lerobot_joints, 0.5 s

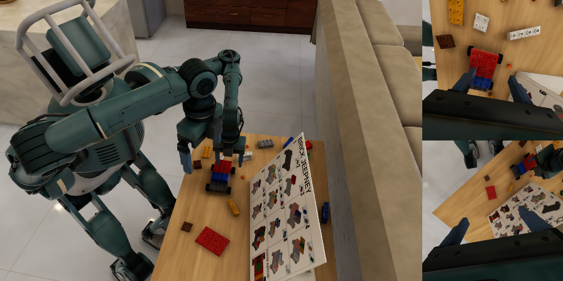R joints 137 6 -105 71 -43 97 -118, 416 15 402, 0 0 -100, 0 100 0, 110. L joints 86 69 -94 129 84 -85 -5, 344 259 87, 0 0 -100, 91 40 0, 72. Torso joints 280. Base. Camera 723 -373 929, -42 58 -70, 83 56 -3
{"right_j1.pos": 136.8, "right_j2.pos": 5.7, "right_j3.pos": -105.3, "right_j4.pos": 71.4, "right_j5.pos": -43.2, "right_j6.pos": 97.2, "right_j7.pos": -117.8, "right_grip.pos": 100, "left_j1.pos": 85.9, "left_j2.pos": 68.7, "left_j3.pos": -94.0, "left_j4.pos": 129.3, "left_j5.pos": 83.8, "left_j6.pos": -84.7, "left_j7.pos": -5.2, "left_grip.pos": 65, "t1.pos": 280.3, "forward.pos": 0.0, "left.pos": 0.0, "turn_left.pos": 0.0}

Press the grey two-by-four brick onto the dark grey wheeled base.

{"right_j1.pos": 136.8, "right_j2.pos": 5.7, "right_j3.pos": -105.3, "right_j4.pos": 71.4, "right_j5.pos": -43.3, "right_j6.pos": 97.2, "right_j7.pos": -117.8, "right_grip.pos": 100, "left_j1.pos": 83.9, "left_j2.pos": 82.4, "left_j3.pos": -91.7, "left_j4.pos": 117.1, "left_j5.pos": 85.5, "left_j6.pos": -83.3, "left_j7.pos": -20.5, "left_grip.pos": 65, "t1.pos": 280.2, "forward.pos": 0.1, "left.pos": 0.0, "turn_left.pos": 0.0}
